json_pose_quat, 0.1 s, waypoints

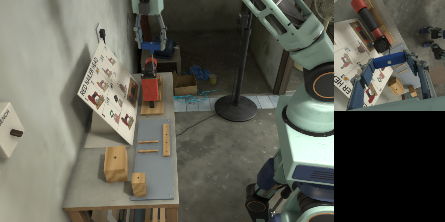R 550 -279 331, 0 0 -100, -100 8 0, 75. Base. Camera 293 633 783, 17 -75 -64, -98 -19 -4
{"arm": {"position": [0.550, -0.279, 0.331], "rotation": [0.002, 0.679, -0.734, 0.001], "gripper": 0.075}, "base": [0.000, 0.000, 0.000]}

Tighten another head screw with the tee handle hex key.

{"arm": {"position": [0.549, -0.279, 0.331], "rotation": [0.002, 0.837, -0.547, 0.002], "gripper": 0.065}}
